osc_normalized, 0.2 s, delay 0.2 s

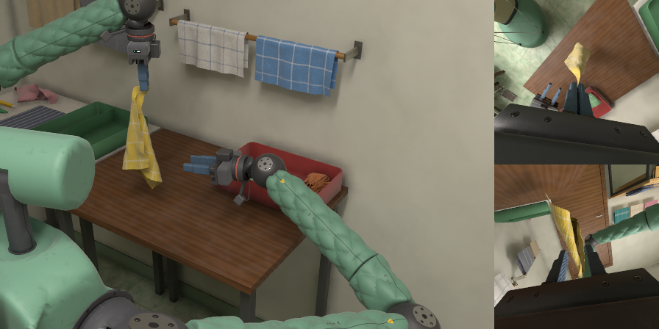R 636 118 196, -26 96 -9, -96 -26 0, 35. L 627 257 382, 0 0 -100, 83 55 0, 2. Camera -357 -710 903, 73 48 -48, 56 -83 2

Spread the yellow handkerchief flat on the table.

[0.000, 0.000, 0.000, 0.000, 0.000, 0.000, 0.37, 0.000, 0.000, 0.000, 0.000, 0.000, 0.000, 0.95]
